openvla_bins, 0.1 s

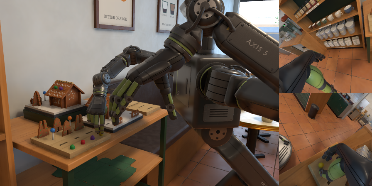R -165 154 1039, -1 97 23, -5 22 -97, 31, tips 15 24 124, 24 69 126, 6 70 125, -10 40 66, -22 39 59. L 11 45 488, -2 97 22, 99 -1 13, 96, tips 15 12 123, 21 -106 124, 4 -106 125, -13 -107 122, -28 -104 102. Base. Camera 1236, 2 -97 -22

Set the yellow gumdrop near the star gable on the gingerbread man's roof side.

128 131 129 128 128 128 53 128 128 128 128 128 128 128 128 128 128 128 128 128 128 128 128 128 128 128 128 128 255 128 128 128 128 128 128 128 128 128 128 128 128 128 128 128 128 128 128
